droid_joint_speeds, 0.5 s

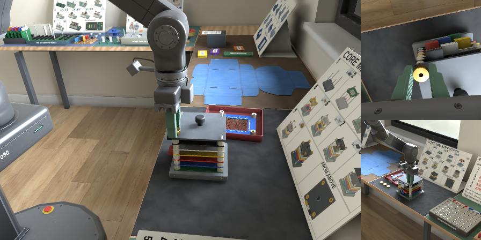R joints -10 47 80 0 53 9, 603 30 882, 0 0 -100, -3 100 0, 23. Torso joints 453. Base. Camera 789 -516 1241, -26 83 -50, 96 27 -4

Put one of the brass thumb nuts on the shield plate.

[0.00, 0.01, -0.01, 0.01, 0.01, 2.23, 1.00, 0.000, 0.000, 0.000, 0.000]
